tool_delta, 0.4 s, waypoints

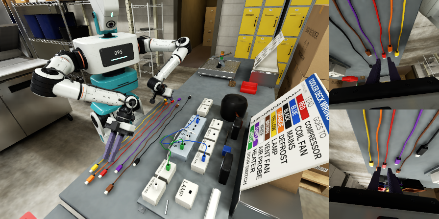R -259 543 452, -34 71 -62, 88 0 -48, 23. L 17 541 953, 33 71 63, -88 0 47, 23. Base. Camera 599, -2 55 83, 100 3 0

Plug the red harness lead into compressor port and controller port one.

R492500539 L494500540 B499500500
